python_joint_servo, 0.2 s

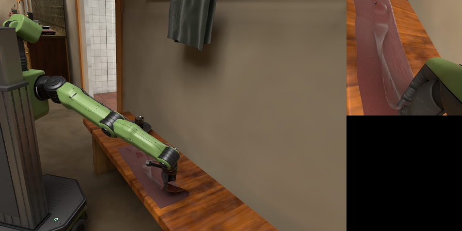R joints -59 68 8 83 66, -28 -732 87, -10 -1 -99, 99 3 -10, 0, tips 12 43 122, 17 51 124, 6 45 63, -10 43 56. Torso joints 354. Camera -913 -887 796, 92 15 -37, 19 -98 7
arm.servo_j([-1.035, 1.186, 0.141, 1.444, 1.156])
arm.gripper.move(0.000)
arm.move_thumb(0.012, 0.043, 0.122)
arm.move_index(0.017, 0.051, 0.124)
arm.move_middle(0.006, 0.045, 0.063)
arm.move_ring(-0.010, 0.043, 0.056)
torso.move(0.354)

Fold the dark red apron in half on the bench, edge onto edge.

arm.servo_j([-1.042, 1.172, 0.159, 1.450, 1.044])
arm.move_thumb(0.018, 0.065, 0.111)
arm.move_index(0.021, 0.029, 0.112)
